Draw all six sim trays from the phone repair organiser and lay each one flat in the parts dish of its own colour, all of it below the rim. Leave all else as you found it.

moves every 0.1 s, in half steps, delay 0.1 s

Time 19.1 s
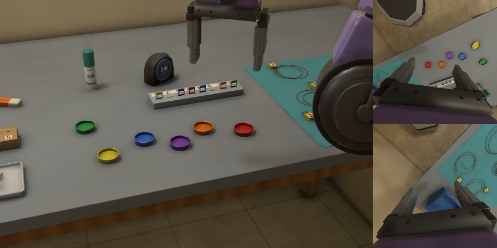C531 R635598472500600500404500529094e672534398 L513581437500600500404500529094e566491382

hold
L502502507
L504506521500502500485
L508516545500510500500
L513526574500520500487
L519536596500532500500
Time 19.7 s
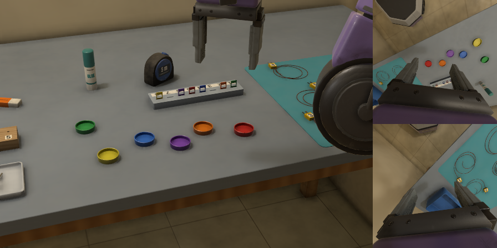C531 R635598472500600500404500529094e672534398 L514583443500600500406500534066e564492386

L522540611500542500487e468522579
L522544617500548500500e467528584
L523544620503552500486e468534586
L524546621503552500500e466540585
L523548620503552500487e466548582
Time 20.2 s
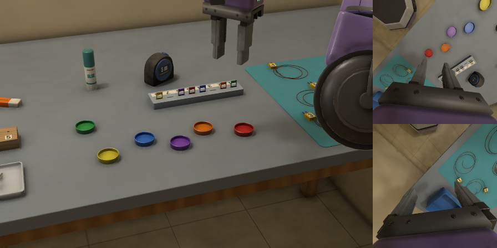C531 R635598473500600500404500529094e672534398 L518591464500600499419501558039e558496400

L523550620503552500500e466556582
L522552617503552500496e467562581
L522556617503552500500e467570581
L522560614503552500500e468578579
L521568606503550500500
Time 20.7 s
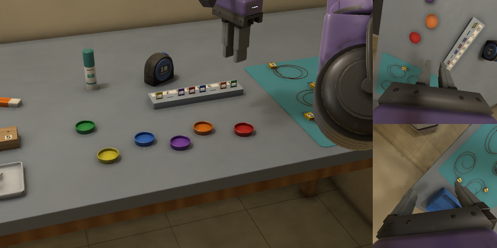C531 R635598473500600500404500529094e672535398 L522601487500600499445501583022e552507416

L517576595503546500500
L513574574502536501500
L508564547
L506544525
L503524510503504500500
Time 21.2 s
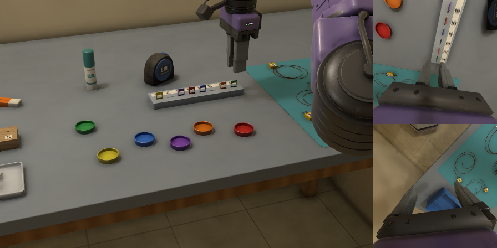C531 R635598473500600500404500529094e672534398 L525615503500600499468501595022e546524430

hold
hold
hold
hold
hold
L500506500500500500496
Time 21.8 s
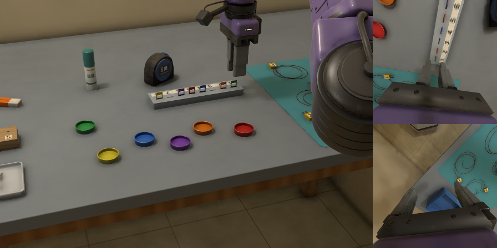C531 R635598473500600500404500529094e672535398 L526617504500600500469500595022e546526431

L499514502500500500492
L499524502
L499530502
L499530502
L500526500
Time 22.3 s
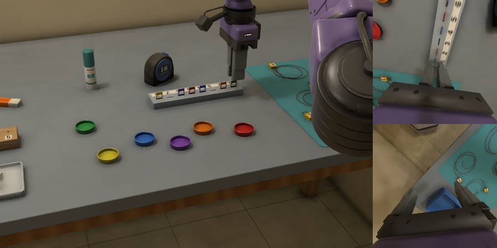C531 R635598473500600500404500529094e672535398 L525621504500600500469500595014e546528432

L500516500
L500508500
hold
L500502500500500500486
hold
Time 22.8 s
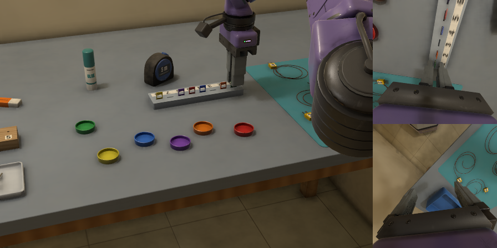C531 R635598473500600500404500529094e672535398 L525624504500600500469500595000e545530432

hold
hold
L500500500
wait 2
L500488500
L500478500
L500464500
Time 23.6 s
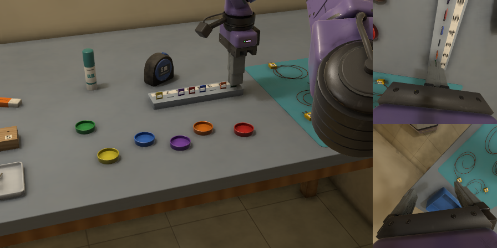C531 R635598473500600500404500529094e672535398 L525624504500600500469500595001e545530432

L497456498
L480450490502498501500e502468484
L456450478505496504500
L424460463512490507500
L394474450519486512500
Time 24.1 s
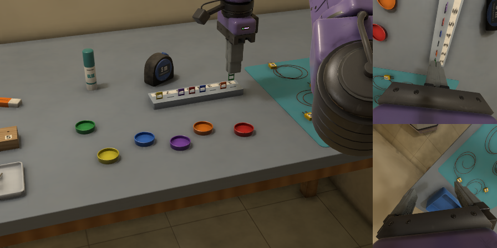C531 R635598473500600500404500529094e672535398 L521614502499600502468498595001e545522429

L379488440523482513500
L371494437526480515500
L368498434528478517500
L367500436528478517500e469462468
L367500436526478518500e462468470
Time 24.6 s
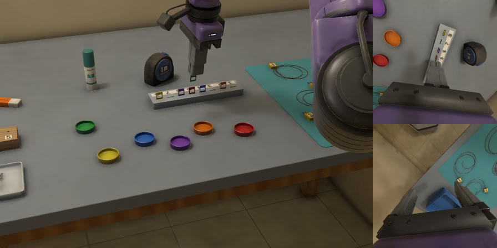C531 R635598473500600500404500529094e672535398 L500612492490598516458481589001e541513422

L367500436526478518500e451472469
L368500434526478518500e438474466
L368500434528478517500e424478461
L370500436528478517500e413482455
L370502436526478515500e402490446
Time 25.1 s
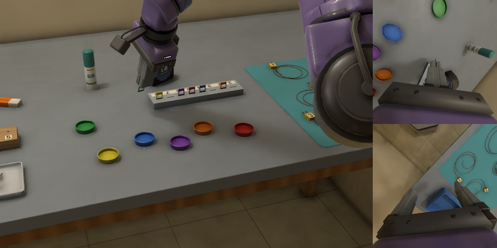C531 R635598473500600500404500529094e672534398 L473612479475592532449460576001e530507415

L377512439523480516500e395500445
L391522445519482512500
L421530461513488510500
L452534477
L477524490
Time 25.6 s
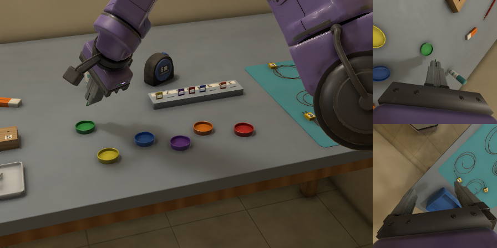C531 R635598472500600500404500529094e672534398 L450615468463583541444444561001e510507405

hold
hold
hold
hold
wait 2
L502508501
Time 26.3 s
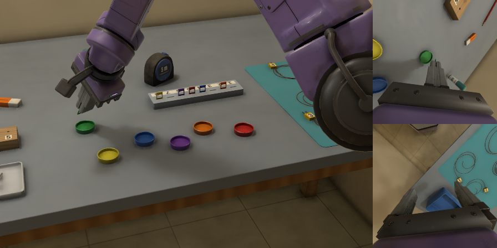C531 R635598473500600500404500529094e672534398 L447618467461582542444443560001e506509404

L500516500
L500524500
L500530500503498500500
L500530500
L501526498501500498512
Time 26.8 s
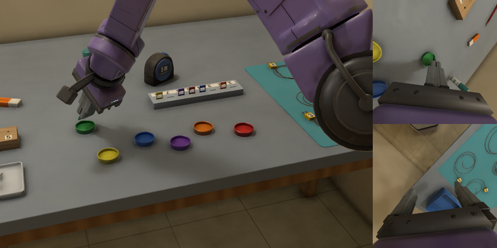C531 R635598473500600500404500529094e672534398 L447622467461582542444443560001e504511405

L500516500500500500500
hold
hold
hold
hold
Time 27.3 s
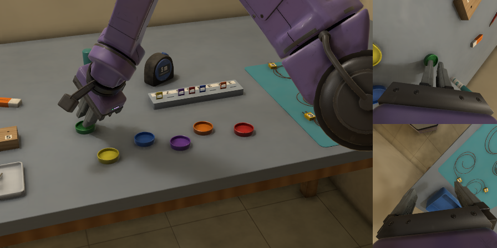C531 R635598473500600500404500529094e672534398 L447625467461582542444443559013e502513405

L504494495
L508486493
L515470491
L528456494497502498500
L553450506492508494500
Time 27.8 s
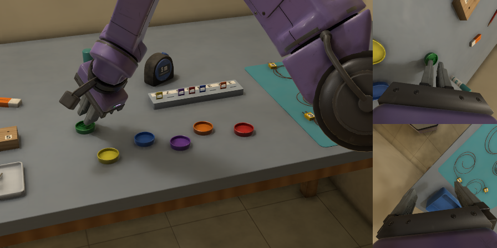C531 R635598473500600500404500529094e672534398 L448622466461582542444443559013e503511404

L583452524485514490505
L605466545477518487500
L619482558474520485504
L624496565471522482500
L628502567471524482500
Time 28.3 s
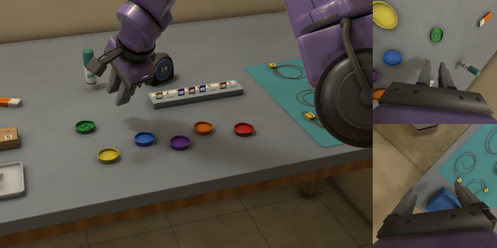C531 R635598472500600500404500529094e672534398 L466614473471589535447454571022e520505410

L626502566470524484500
L626500566471524482500e572534544
L626500566471524482500e559538541
L626500566471524482500
L625500568471524482500
